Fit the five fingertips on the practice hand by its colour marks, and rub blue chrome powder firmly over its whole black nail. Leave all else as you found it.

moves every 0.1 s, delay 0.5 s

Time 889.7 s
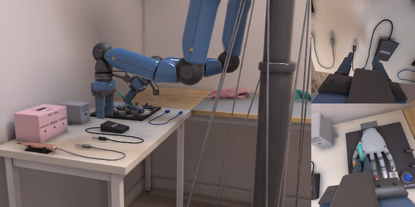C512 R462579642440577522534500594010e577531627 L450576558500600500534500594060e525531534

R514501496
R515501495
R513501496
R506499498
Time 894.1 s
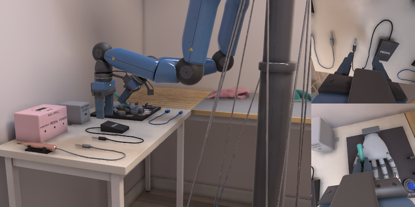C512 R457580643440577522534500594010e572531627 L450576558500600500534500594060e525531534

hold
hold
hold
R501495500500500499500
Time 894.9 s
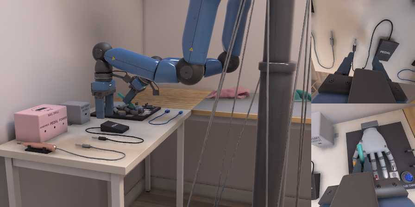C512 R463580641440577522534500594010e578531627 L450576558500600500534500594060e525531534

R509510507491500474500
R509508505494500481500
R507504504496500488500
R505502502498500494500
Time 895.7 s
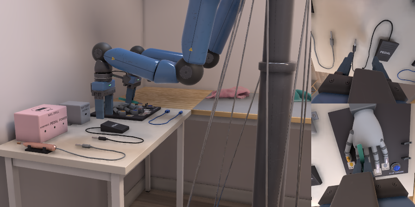C512 R467582645485599505534500594010e555526631 L450576558500600500534500594060e525531534

hold
R503499508500500499500
R507499519
R512500531499500498500
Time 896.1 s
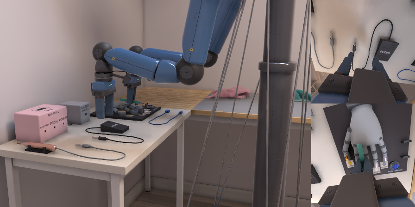C512 R468582645487599505534500594010e554526631 L450576558500600500534500594060e525531534

R516500542499501496500
R517500548499501496500
R518501548499500496500
R517505545499500496500
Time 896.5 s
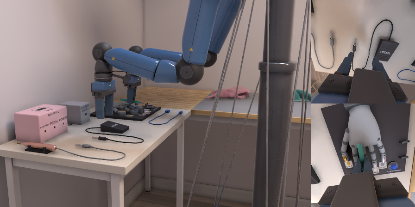C512 R469582649488599504534500594010e554526633 L450576558500600500534500594060e525531534

R514510539499500496500
R509514523
R503515509
R501513501
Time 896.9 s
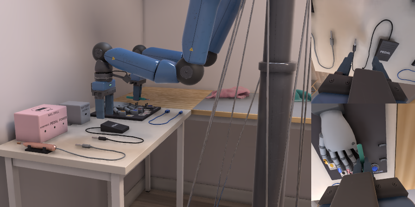C512 R477582669494600502535500594010e555525639 L450576558500600500534500594060e525531534

R500508500
R500505499
R500504500
hold
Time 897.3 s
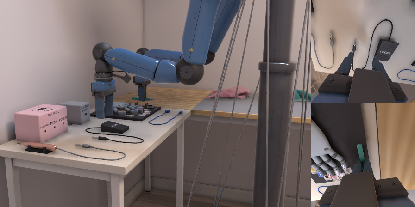C512 R481588681497600501535500594010e554524644 L450576558500600500534500594060e525531534

hold
hold
R500500499500500500518
hold
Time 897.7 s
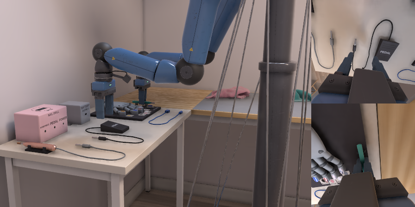C512 R481591680497600501535500594010e553524644 L450576558500600500534500594060e525531534

hold
hold
hold
hold
R500493500
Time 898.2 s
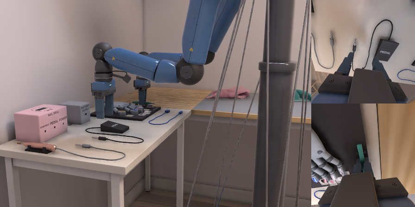C512 R481591680497600501535500594019e553524644 L450576558500600500534500594060e525531534

R501483500
R508472496500500500540
R519462490500500499540
R529463484499500498540
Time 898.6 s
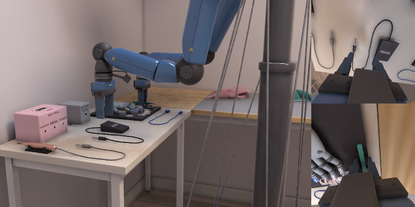C512 R481591680497600501535500594028e553524644 L450576558500600500534500594060e525531534

R537474479499500498540
R534485480499500498540
R525491486499500498538
R514495492
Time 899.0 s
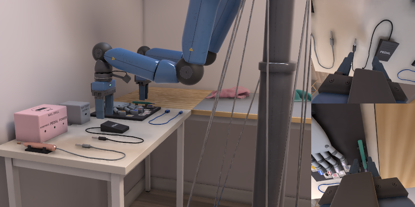C512 R485579678497600501535500594028e557526641 L450576558500600500534500594060e525531534

R506499497
hold
R500500500
hold
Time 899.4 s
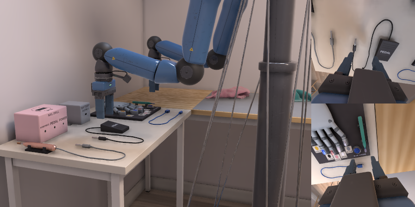C512 R498571670499600500535500594061e568530636 L450576558500600500534500594060e525531534

hold
hold
hold
hold
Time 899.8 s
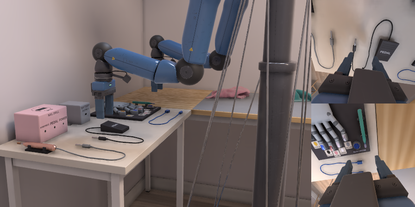C512 R500571670500600500535500594070e570530635 L450576558500600500534500594060e525531534

hold
hold
hold
hold
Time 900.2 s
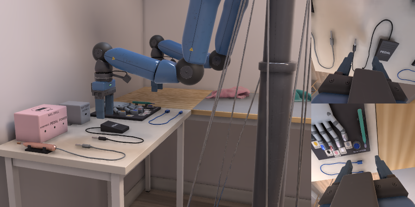C512 R500571669500600500535500594070e569530635 L450576558500600500534500594060e525531534

hold
hold
hold
hold
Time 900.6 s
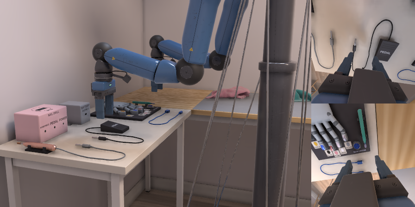C512 R500571670500600500535500594070e569530635 L450576558500600500534500594060e525531534

hold
hold
hold
hold
